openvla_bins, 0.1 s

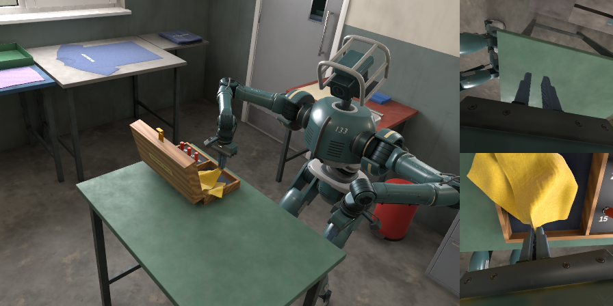R -35 53 1602, -10 84 53, -78 -40 48, 2. L 334 264 1220, -23 73 64, -74 30 -61, 20. Base. Camera 988, 10 -84 -53

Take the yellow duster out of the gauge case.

130 120 118 126 127 130 0 128 128 128 128 128 128 45 128 128 128
